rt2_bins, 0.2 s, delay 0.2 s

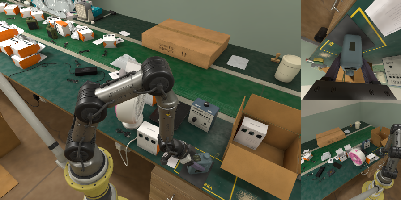R 287 -341 808, 44 -52 -73, 76 65 0, 50. Camera -197 -368 1552, 64 37 -68, 53 -85 3

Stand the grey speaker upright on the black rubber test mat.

0 128 128 128 128 127 128 49
